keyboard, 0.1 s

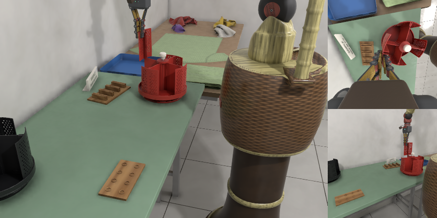R -105 407 1541, 1 100 0, 92 -1 -38, 2. Base. Camera 699, 0 46 89, 100 -1 0

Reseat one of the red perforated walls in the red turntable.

> f9 x2
